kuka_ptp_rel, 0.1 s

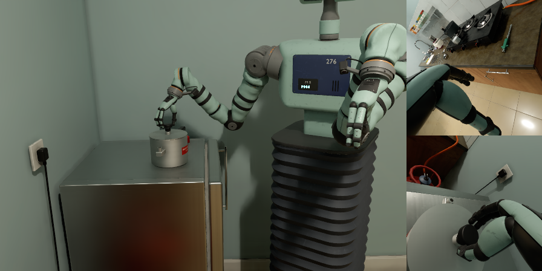R joints -10 27 61 126 96 -129 32, 225 -548 1008, -1 0 -100, 97 -26 -1, 40, tips 12 13 104, 20 65 105, 5 66 105. L joints 59 -10 30 107 43 -154 45, 528 223 1144, 0 0 -100, -100 0 0, 81, tips 13 10 103, 18 -89 104, 3 -90 105. Torso joints 324. Base. Camera 1267 373 1349, -78 -56 -27, -58 82 -3

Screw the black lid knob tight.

R: PTP_REL {A1 -1.33, A2 3.65, A3 -0.79, A4 -4.82, A5 9.14, A6 -1.17, A7 -9.10}
R: GRIP(40.2)
L: PTP_REL {A1 0.08, A2 -0.10, A3 0.14, A4 0.16, A5 0.03, A6 -0.21, A7 -0.01}
